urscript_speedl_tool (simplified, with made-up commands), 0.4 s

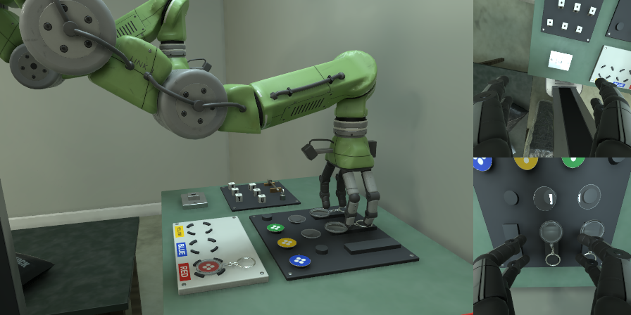R 203 281 657, -1 100 0, -21 0 98, 77, tips 19 -47 147, 18 47 146, -18 47 147, -18 -46 147. L -146 127 869, 0 100 0, 37 0 -93, 126, tips 18 74 147, 18 -74 147, -18 -74 147, -18 74 147. Base. Camera 319, -1 25 97, 100 3 0

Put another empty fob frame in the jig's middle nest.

right: speedl(in_tool([0.001, -0.002, 0.022, 0.00, 0.00, 0.00]), a=5)
right: rq_move(125)
right: set_thumb([0.000, 0.023, 0.000])
right: set_index([0.000, -0.021, 0.000])
right: set_middle([0.000, -0.020, 0.000])
right: set_ring([0.000, 0.021, 0.000])
left: speedl(in_tool([0.000, 0.000, 0.000, 0.00, 0.00, 0.00]), a=5)
left: rq_move(0)
left: set_thumb([0.000, 0.000, 0.000])
left: set_index([0.000, 0.000, 0.000])
left: set_middle([0.000, 0.000, 0.000])
left: set_ring([0.000, 0.000, 0.000])
set_base([0.000, 0.000, 0.000])
